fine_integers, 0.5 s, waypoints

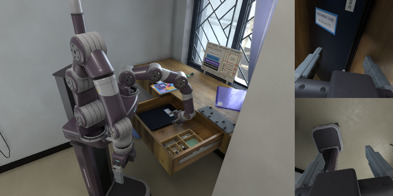R 256 -276 1065, 1 0 -100, 0 -100 0, 94. L 311 429 790, -56 41 -72, 55 -46 -70, 94. Base. Camera 496 -677 1696, -29 79 -54, 94 34 -1
25598,-27612,106508,31369,9,119,9400,31125,42890,79017,-21869,-10393,4629,9372,0,0,0

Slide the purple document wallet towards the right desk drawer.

25583,-27593,106520,31362,9,142,9400,32549,41902,91014,-21822,-10341,4575,9372,-3,4,0
